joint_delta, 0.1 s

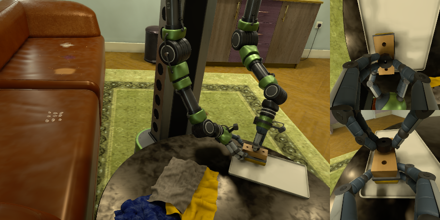R joints -24 1 38 95 -57 -27, 384 61 513, 62 60 -50, 70 -72 0, 50, tips 0 -33 145, 12 31 146, -12 35 146. L joints -13 -8 83 35 -51 118, 417 90 563, -1 1 -100, 52 -86 -1, 26, tips 0 24 145, 12 -19 147, -12 -19 146. Torso joints 540. Base. Camera 1006 -758 1284, -72 44 -53, 47 88 9

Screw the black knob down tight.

R500501498501499500485t500512498i500492499m500486497 L532551448559292205484t500489496i500510497m500507498 B500500500
